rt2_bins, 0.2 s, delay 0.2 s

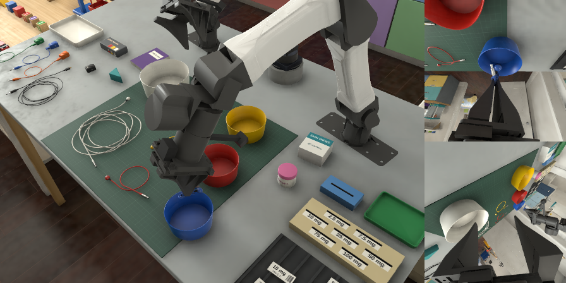R 207 -150 132, 46 61 -64, -26 79 56, 75. L 504 232 95, 50 -8 -86, 17 99 1, 4. Camera 715 651 689, -39 -59 -71, -79 61 -7

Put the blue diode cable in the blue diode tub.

0 128 128 128 128 128 128 0 128 128 128 128 128 128 250
